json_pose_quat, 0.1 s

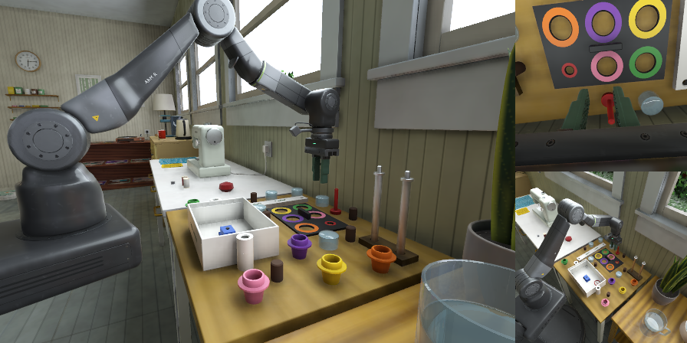R 674 -212 127, -1 0 -100, 36 93 0, 30. Base. Camera 13 -668 298, 65 73 -19, 74 -67 -1
{"arm": {"position": [0.674, -0.212, 0.127], "rotation": [0.004, -0.181, -0.983, 0.000], "gripper": 0.030}, "base": [0.000, 0.000, 0.000]}

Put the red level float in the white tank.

{"arm": {"position": [0.721, -0.223, 0.125], "rotation": [0.002, -0.181, -0.983, 0.000]}}
